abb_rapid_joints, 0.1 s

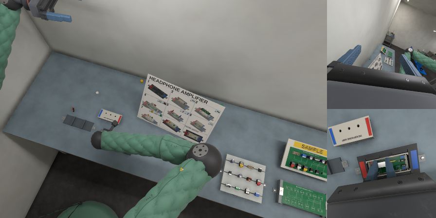R joints 89 36 -126 121 44 -63 -75, 643 -115 51, 37 -2 -93, -4 -100 0, 21. L joints 62 20 -24 90 -79 65 -25, 893 24 660, 15 -99 -7, -98 -16 14, 110. Torso joints 792. Camera 374 -404 1230, 39 5 -92, 26 -96 5
T_ROB_R: MoveAbsJ [89.1,36.0,-125.8,120.6,43.8,-63.5,-74.9], vmax, fine, tool0;
T_ROB_R: g_MoveTo 21.5;
T_ROB_L: MoveAbsJ [62.2,19.8,-24.5,89.9,-78.8,65.4,-24.6], vmax, fine, tool0;
T_ROB_L: g_MoveTo 110.0;
Set_torso [792.4];

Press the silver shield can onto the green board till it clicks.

T_ROB_R: MoveAbsJ [88.6,35.8,-125.8,120.1,43.5,-63.2,-74.9], vmax, fine, tool0;
T_ROB_R: g_MoveTo 10.9;
